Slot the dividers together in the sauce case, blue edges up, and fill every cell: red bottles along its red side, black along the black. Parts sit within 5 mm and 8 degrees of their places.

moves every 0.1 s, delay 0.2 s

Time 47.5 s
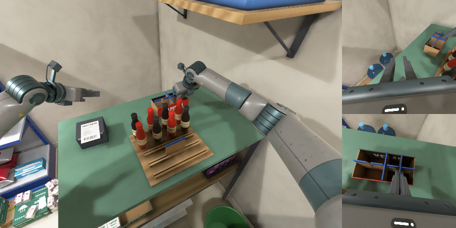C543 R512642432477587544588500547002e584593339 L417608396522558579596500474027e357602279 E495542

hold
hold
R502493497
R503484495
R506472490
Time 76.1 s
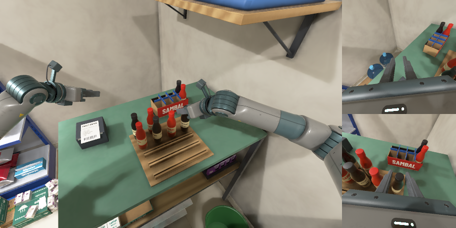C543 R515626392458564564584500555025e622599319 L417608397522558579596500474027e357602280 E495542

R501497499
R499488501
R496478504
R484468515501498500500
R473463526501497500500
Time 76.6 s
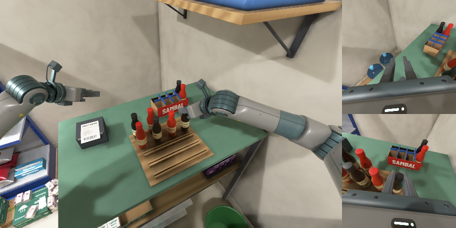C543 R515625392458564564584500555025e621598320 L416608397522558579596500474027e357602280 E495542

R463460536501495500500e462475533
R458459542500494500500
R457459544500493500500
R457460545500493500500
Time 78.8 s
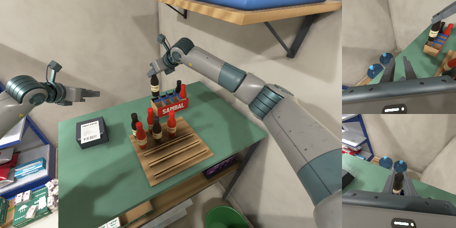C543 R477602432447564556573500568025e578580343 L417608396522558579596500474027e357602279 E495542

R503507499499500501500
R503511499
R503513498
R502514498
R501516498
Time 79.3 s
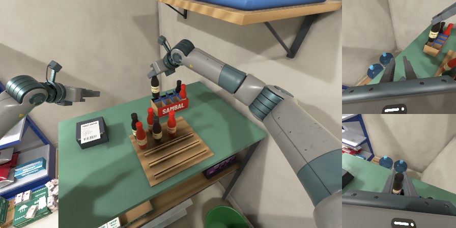C543 R477605432447564556573501568025e578582343 L417608396522558579596500474027e357602279 E495542

R501519499
R501524499
R501528498
R501531498
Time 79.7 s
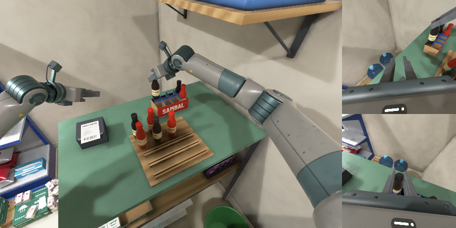C543 R477612432447564556573501568025e579585342 L417608396522558579596500474027e357602279 E495542

R501531498
R501529499
R501523499
R501518498
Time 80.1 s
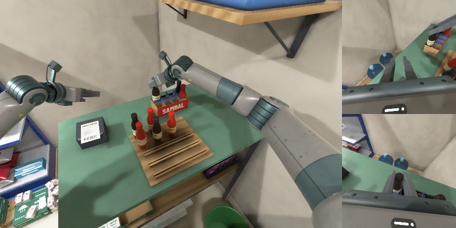C543 R477621432447564556573501568025e578591340 L417608396522558579596500474027e357602279 E495542

hold
R502504498
hold
hold
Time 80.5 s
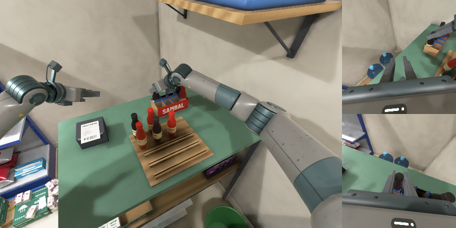C543 R477627432447564556573501568025e578594339 L417608396522558579596500474027e357602279 E495542

hold
R501499499500500500510
R501499499500500500509
hold
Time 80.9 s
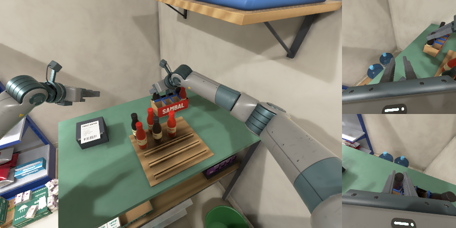C543 R477627432447564556573501568035e578594339 L417608396522558579596500474027e357602279 E495542

hold
R501498498
R503490497
R505480495
R507467493
R509460488e513481503
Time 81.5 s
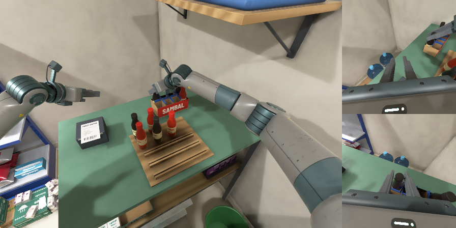C543 R478625431447564556573501568034e579593340 L417608396522558579596500474027e357602279 E495542

R512463474500498500500e523484500
R514472457500496500504e533491495
R516485441500494500500e541501489
R516492432500493500503e544506485
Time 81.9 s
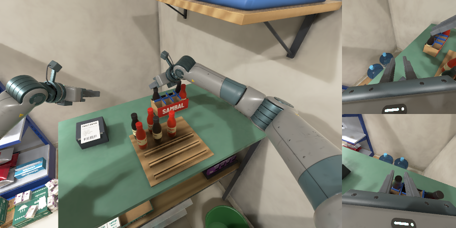C543 R481614425446564555572501569038e586587340 L417608396522558579596500474027e357602279 E495542

R515497427500493500500e542510483
R514499424500492500503e540509482
R513499424500492500500e537508482
R513499423500492500500e535506482
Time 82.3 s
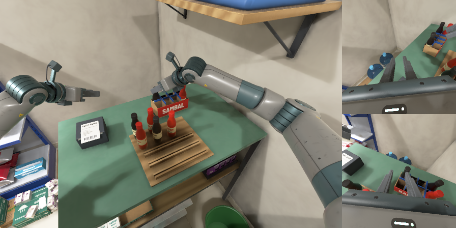C543 R485612406443563552568500574044e600590335 L417608396522558579596500474027e357602279 E495542

R513499424499492500500
R513499426499492500500
R510502435499493500500
R506505447500494499500
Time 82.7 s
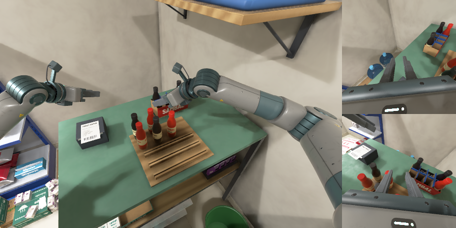C543 R489611380438563547561500579044e611592329 L417608397522558579596500474027e357602279 E495542

R502504466
R501503482
R500501493499499500500
hold
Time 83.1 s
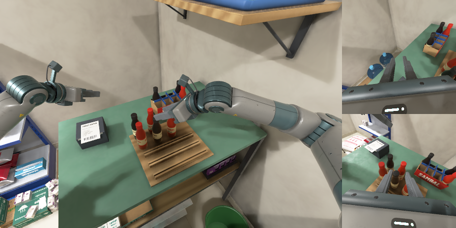C543 R491613366437564544557499582044e614594327 L417608397522558579596500474027e357602280 E495542

hold
hold
hold
hold
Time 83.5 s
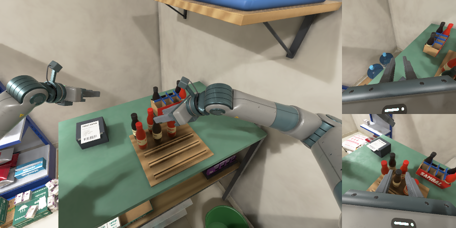C543 R491613366437564543556500583044e614594326 L417608397522558579596500474027e357602280 E495542

R500499500
hold
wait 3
R496506501
R491513504
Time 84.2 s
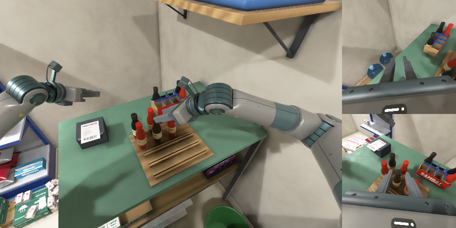C543 R491613366437564543556500583044e614594326 L417608397522558579596500474027e357602280 E495542

R486520508e488512503
R484523510e486513503
R484523510
R484520510
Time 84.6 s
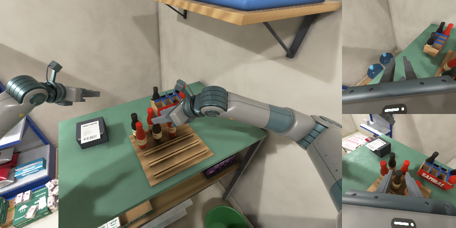C543 R487618368437564543556500583044e611597327 L417608397522558579596500474027e357602280 E495542

R486517509
R488514507
R493509504
R497504502501500500460
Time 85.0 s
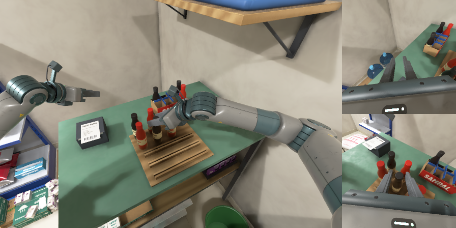C543 R482625372437564543556500583044e606601328 L417608397522558579596500474027e357602280 E495542

R500500500501500500460
R501499499501500500470
R501499499
R501496500
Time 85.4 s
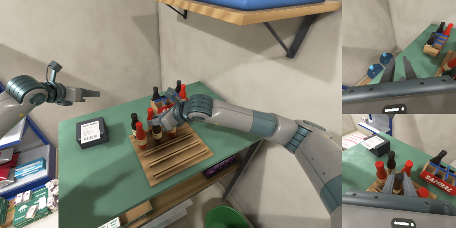C543 R481626372437564544556500583025e605602328 L417608397522558579596500474027e357602280 E495542

R501482501
R502463502
R506444508500501501500e500465514
R510435515500502501500e502457515
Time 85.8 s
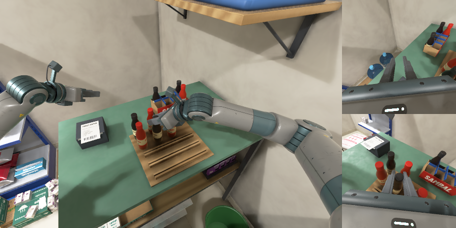C543 R481622373437564544556499583025e605600329 L417608397522558579596500474027e357602279 E495542

R515437530500504501500
R519445544500505500500
R521458557500507500500
R521469566500508500500
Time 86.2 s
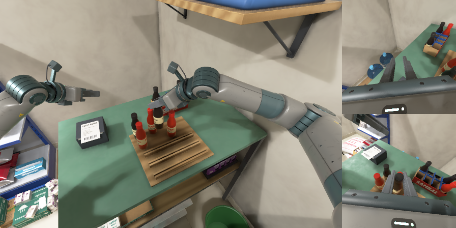C543 R486601383438564546560500580025e606586334 L417608397522558579596500474027e357602280 E495542

R518480571501508500500
R515488574501509500500
R512495575501509500500
R510500576501510500500e471493512
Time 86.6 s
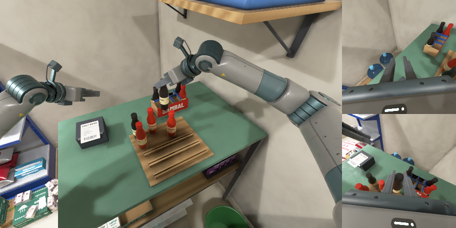C543 R490595403442564550565500576025e603580336 L417608397522558579596500474027e357602280 E495542

R506504576501511500500e464492514
R502509574501512500500e458494514
R495515562501512500500e454497514
R489518547501512500500
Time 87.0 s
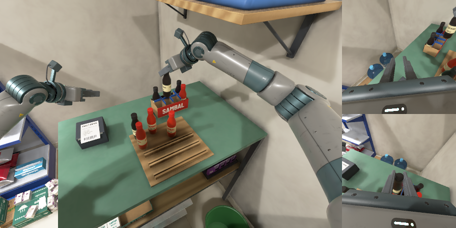C543 R492596428448564556573500568025e593577340 L417608396521558579596500474027e357602279 E495542

R488516523501510500500
R490510503
R494504493
hold
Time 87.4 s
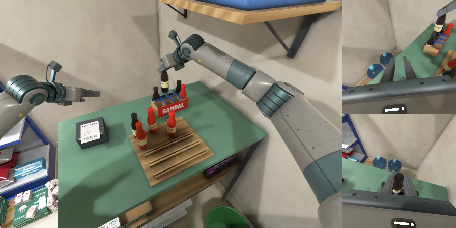C543 R489601439454564562581500559025e583578342 L417608396522558579596500474027e357602279 E495542

R500500496
hold
hold
hold
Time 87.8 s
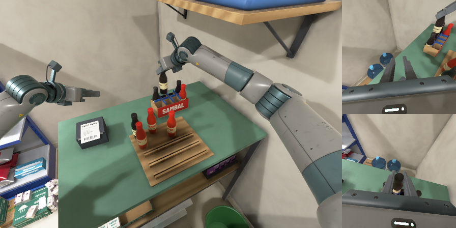C543 R488602438455564562581500559025e583579342 L417608396522558579596500474027e357602279 E495542

R501503499
R500507499499501500500
R500512499
R500513499
R501515499
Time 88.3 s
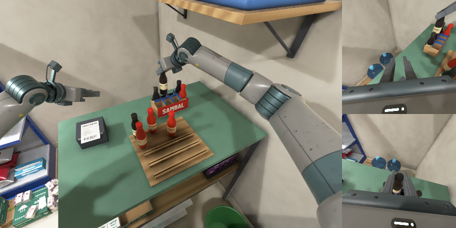C543 R487604438455564562581500558025e582580342 L417608396522558579596500474027e357602279 E495542

R502516499
R502520498
R502523498
R501528498
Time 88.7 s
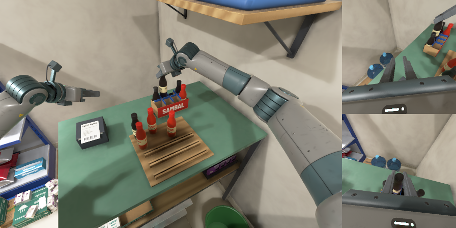C543 R487610438455564562581500558025e582583342 L417608396522558579596500474027e357602279 E495542

R501531499
R501531499
R501530499
R502523498
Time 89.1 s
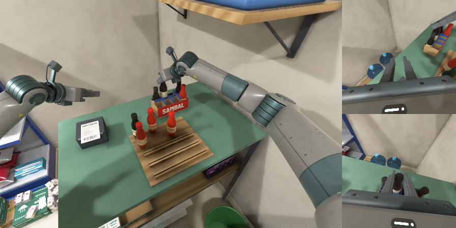C543 R487620438455564562581501558025e582588340 L417608396522558579596500474027e357602279 E495542

R501517498
R501510498
hold
hold
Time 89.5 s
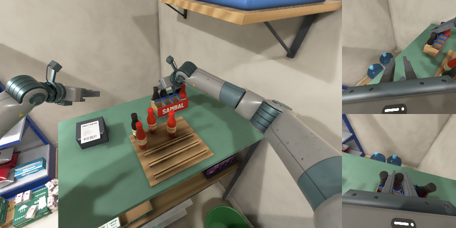C543 R488626438455564562581500558025e581592339 L417608396522558579596500474027e357602279 E495542

hold
R502500499500500500510
R502500499500500500509
hold
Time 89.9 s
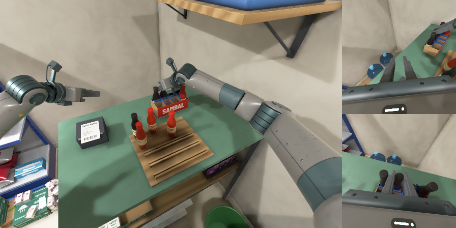C543 R487627438455564562581500558027e581592339 L417608396522558579596500474027e357602279 E495542

R501499499
R502493498
R503483496
R505470493
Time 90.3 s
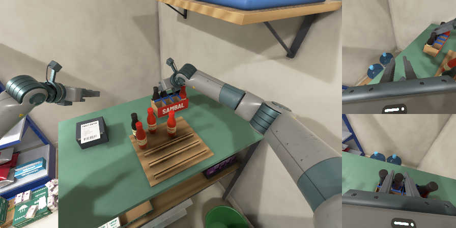C543 R488627438455564562581500558034e582592339 L417608396522558579596500474027e357602279 E495542

R507457490
R503455480
R496462463
R488475446500499500504
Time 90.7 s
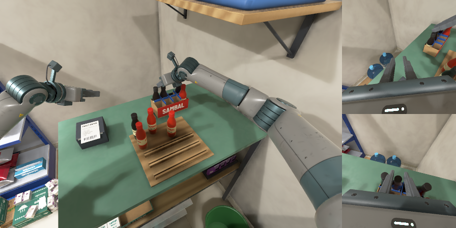C543 R489616435455564563581500558034e585588340 L417608396522558579596500474027e357602279 E495542

R480486433
R476493426500498501503e507508496
R473497423e502509497
R473498422500498500503
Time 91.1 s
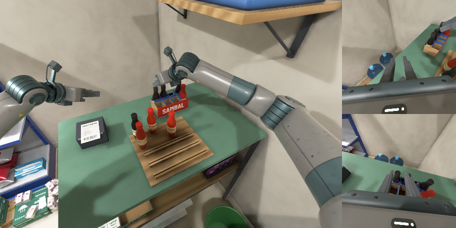C543 R484610417455564562581500559041e589588339 L417608396522558579596500474027e357602279 E495542

R472499421500498500500
R472500421501498500500
R473503421
R475507427500498500500
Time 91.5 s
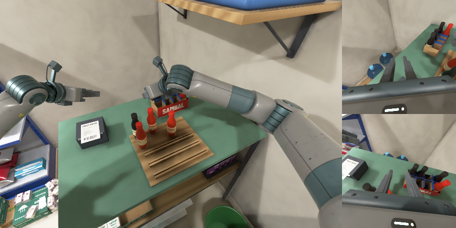C543 R474609389453563562580500560044e587591339 L417608397522558579596500474027e357602279 E495542

R478511438e477515500
R484510456e482511500
R490507474
hold
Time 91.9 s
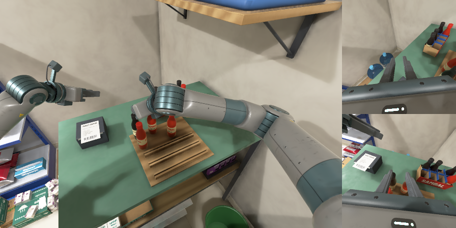C543 R467612371452563562579500561044e580596339 L417608397522558579596500474027e357602280 E495542

hold
hold
hold
R498506504
R495513508
